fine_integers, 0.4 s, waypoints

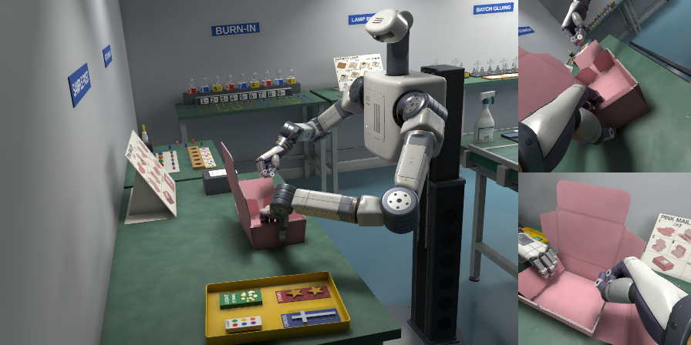R 484 -109 939, 12 51 -85, 98 8 19, 0, tips 35 65 102, 20 42 63, 5 40 64, -10 38 59, -22 37 55. L 507 122 844, 1 -20 -98, -4 98 -20, 37, tips 15 -21 124, 21 -72 125, 4 -72 125, -13 -73 121, -28 -75 109. Base. Camera 815 1592 1544, -16 -94 -31, -98 19 -7
48357,-10895,93912,-18461,-21074,-7007,0,3466,6488,10228,2016,4248,6302,525,4003,6428,-968,3778,5870,-2160,3742,5470,50680,12233,84357,-635,31201,-3147,3652,1490,-2075,12442,2051,-7211,12482,414,-7244,12521,-1267,-7290,12147,-2758,-7523,10936,0,0,0

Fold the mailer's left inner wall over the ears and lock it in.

48173,-10857,92714,-19141,-17223,-7020,0,3479,6508,10225,2017,4239,6303,535,4031,6499,-984,3710,5867,-2127,3769,5502,50657,12277,84363,-634,31204,-3141,3489,1506,-2104,12447,2150,-7206,12481,416,-7214,12586,-1266,-7242,12145,-2761,-7540,10935,1,-61,-1
